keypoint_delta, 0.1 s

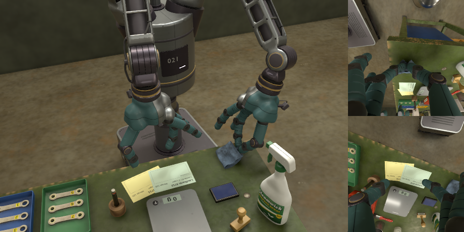R -117 835 844, -2 100 -1, 82 2 58, 109, tips 0 -70 232, 37 164 206, 0 67 235, -37 164 206. L 200 913 943, -32 94 -12, 33 -1 -94, 0, tips 0 18 233, 37 -123 232, 0 -10 235, -37 -123 233. Camera 966, -3 63 78, 100 5 0

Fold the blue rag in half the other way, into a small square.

R499499499499500497503500506t500500500i500500500m500500500r500500500 L496497500502502504505502495t500487495i500499500m500520492r500501500
